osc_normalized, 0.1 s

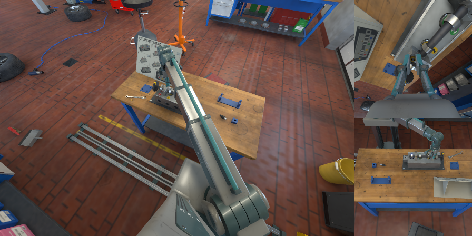R 556 556 162, 0 0 -100, -78 -63 0, 12. Base. Head 27 60. Camera 14 200 777, 45 23 -87, 46 -89 0

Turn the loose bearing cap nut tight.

[0.000, 0.000, 0.000, -0.001, 0.000, -0.331, 0.87, 0.000, 0.000, 0.000, 0.000, 0.000]
